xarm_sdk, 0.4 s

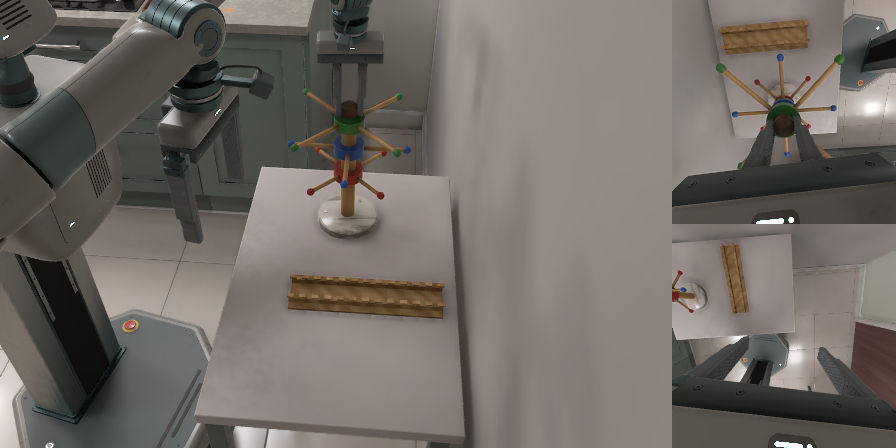R 498 -155 483, 0 0 -100, 0 -100 0, 128. L 545 358 319, 0 0 -100, -96 -29 0, 34. Base. Camera 861 -749 1082, -22 69 -69, 95 30 0
right.set_servo_cartesian([498.4, -155.1, 482.6, 179.9, 0.1, 0.0])
right.set_gripper_position(850)
left.set_servo_cartesian([545.2, 357.7, 318.9, -179.9, -0.2, -73.1])
left.set_gripper_position(223)
base.move(0.0, 0.0, 0.0)

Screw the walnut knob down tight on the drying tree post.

right.set_servo_cartesian([498.4, -155.3, 482.5, 180.0, 0.1, 0.0])
left.set_servo_cartesian([544.7, 357.0, 318.8, -180.0, -0.2, -125.9])
left.set_gripper_position(159)
base.move(0.1, -0.1, 0.0)
